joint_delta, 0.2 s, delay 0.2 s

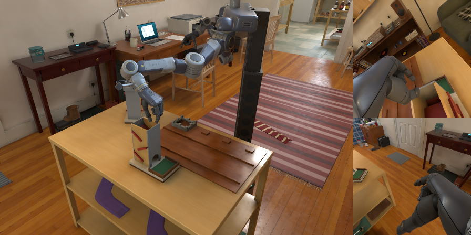R joints 98 32 -43 117 79 -106 9, 336 -335 302, 5 57 -82, 100 -10 0, 72, tips 15 -12 123, 15 106 124, 6 44 74, -10 40 66, -21 39 59. L joints 61 81 -69 28 28 -112 114, 349 706 264, -8 7 -99, 92 -38 -10, 8, tips 15 -31 124, 16 -63 126, 6 -44 73, -10 -41 65, -21 -39 58. Torso joints 631. Base. Camera 86 1652 839, 15 -85 -50, -99 -17 0

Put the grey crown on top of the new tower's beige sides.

Rt500500500i500500500m500500499r500500500l500500500 L502509503503499491493499t500501500i500500500m500500501r500501501l500500501
